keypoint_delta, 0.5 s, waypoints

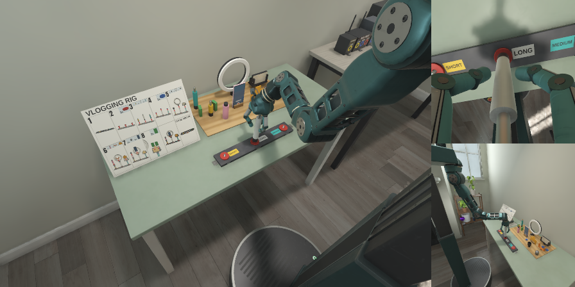R 187 717 729, 0 100 0, 98 0 -20, 39, tips 0 -27 152, 24 14 152, -24 14 152. Base. Camera 846, 0 76 65, 100 0 0

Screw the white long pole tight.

R501499501514500441483501558t500499500i500500500m500500500 B499500500
